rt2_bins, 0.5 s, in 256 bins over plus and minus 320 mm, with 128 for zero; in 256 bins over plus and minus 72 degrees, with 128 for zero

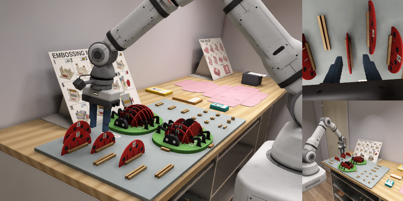R 606 176 90, 0 0 -100, 100 2 0, 39. Base. Camera -6 884 459, 50 -82 -28, -83 -54 10

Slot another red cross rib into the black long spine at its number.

0 124 128 116 128 128 128 212 128 128 128
